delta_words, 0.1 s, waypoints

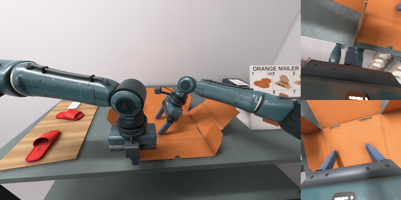R 41 340 381, -47 88 -3, -7 0 100, 89. L -43 314 197, -1 100 0, 100 1 6, 0. Base. Head 1 30. Camera 358, 0 49 87, 100 0 0

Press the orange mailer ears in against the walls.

R down 14 tipnear 1 tipright 1 open 1 L down 1 away 1 tipaway 0 B501499500
